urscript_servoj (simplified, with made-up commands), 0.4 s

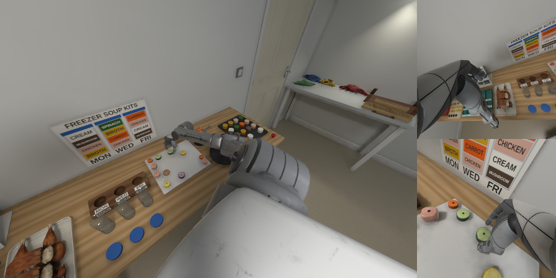R joints 20 48 -20 71 65 -43 7, 666 -501 41, 1 29 -96, 100 -6 0, 33, tips 13 17 134, 16 85 135, 7 47 80, -11 44 71. L joints 112 67 -61 114 -87 97 -107, 473 118 636, 0 0 -100, -100 0 0, 104, tips 9 10 133, 25 -112 135, 6 -113 135, -11 -113 131. Torso joints 921. Base. Head -59 43. Camera 98 -73 765, 37 -63 -68, -86 -51 0
right: servoj([0.3555, 0.8296, -0.3498, 1.2354, 1.1262, -0.7548, 0.1253])
right: rq_move(175)
right: set_thumb([0.013, 0.017, 0.134])
right: set_index([0.016, 0.085, 0.135])
right: set_middle([0.007, 0.047, 0.080])
right: set_ring([-0.011, 0.044, 0.071])
left: servoj([1.9538, 1.1668, -1.0629, 1.9834, -1.5130, 1.6965, -1.8703])
left: rq_move(0)
left: set_thumb([0.009, 0.010, 0.133])
left: set_index([0.025, -0.112, 0.135])
left: set_middle([0.006, -0.113, 0.135])
left: set_ring([-0.011, -0.113, 0.131])
set_torso([0.921])
set_base([0.000, 0.000, 0.0000])
set_head([-1.0323, 0.7512])

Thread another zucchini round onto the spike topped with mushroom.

right: servoj([0.3587, 0.8135, -0.3554, 1.2030, 1.1338, -0.7361, 0.0982])
right: rq_move(205)
right: set_thumb([0.015, 0.026, 0.134])
right: set_index([0.016, 0.075, 0.135])
right: set_ring([-0.011, 0.044, 0.070])
